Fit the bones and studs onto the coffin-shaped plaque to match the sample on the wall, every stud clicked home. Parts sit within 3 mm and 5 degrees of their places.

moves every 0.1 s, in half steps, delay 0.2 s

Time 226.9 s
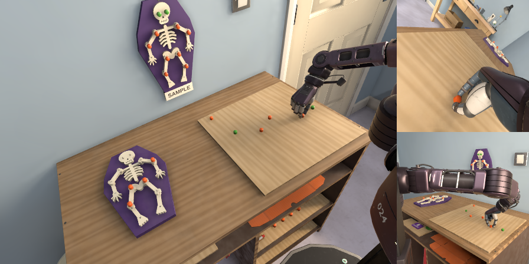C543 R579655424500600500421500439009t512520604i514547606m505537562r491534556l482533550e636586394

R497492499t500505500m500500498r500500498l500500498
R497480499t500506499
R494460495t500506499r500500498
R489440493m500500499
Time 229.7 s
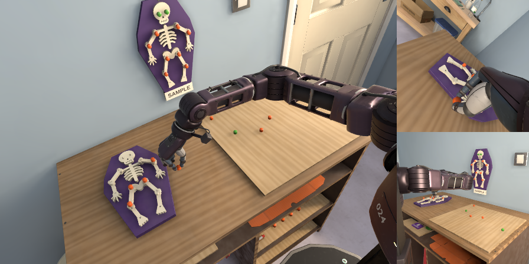C543 R460638358501600499409500459007t512520605i514543605m505537560r491534553l482533548e541600396

R462538478
R485524492503502501500
hold
hold
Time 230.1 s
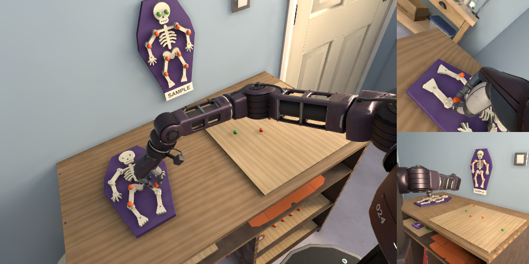C543 R445644349501600499408500461007t512521605i514543605m505537560r491534553l482533548e528603383

hold
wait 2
R504500499
R506498498
hold
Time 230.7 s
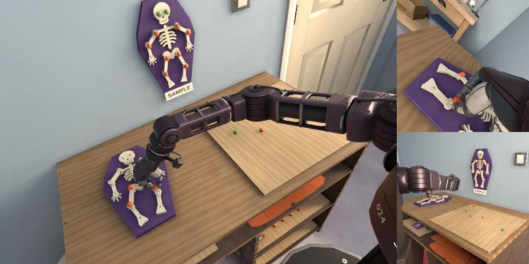C543 R444645349500600500408500462007t512521605i514543606m505537560r491534553l482533548e528603383

hold
hold
R499508498
R499516498501500502500
R499518498
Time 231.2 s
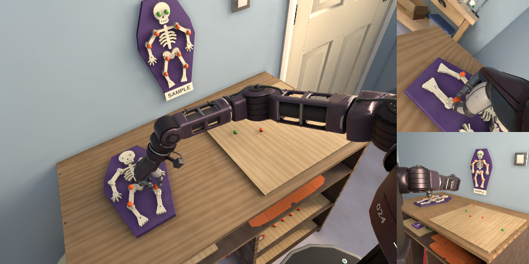C543 R445645349500600500408500462007t512521605i514543606m505537560r491534553l482533548e528603383

R502514499
R502510499
hold
hold
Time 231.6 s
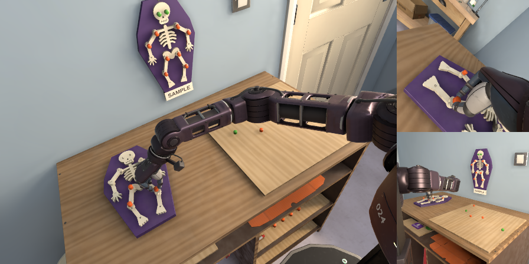C543 R444649350500600500408500462007t512521605i514543606m505537560r491534553l482533548e528605383

R501500497
hold
hold
hold
